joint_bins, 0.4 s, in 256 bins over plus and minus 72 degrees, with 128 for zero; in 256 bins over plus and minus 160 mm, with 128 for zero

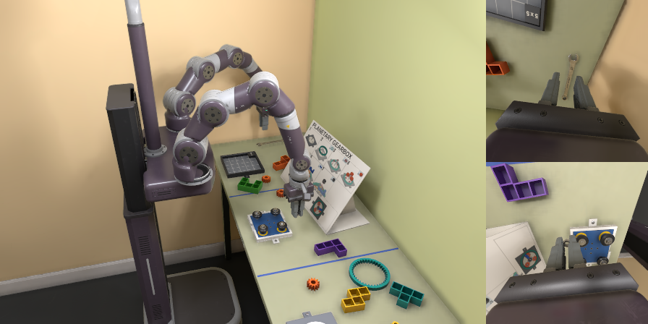R joints 15 32 24 104 1 20 -112, 408 -278 121, 0 0 -100, -99 -12 0, 12. L joints 29 48 23 67 0 42 -26, 483 428 116, -1 0 -100, -6 100 0, 30. Torso joints 771. Base. Camera -23 -1349 1040, 18 83 -52, 97 -23 -2

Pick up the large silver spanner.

127 127 128 129 127 128 125 0 128 130 127 126 128 130 128 81 128 128 128 128
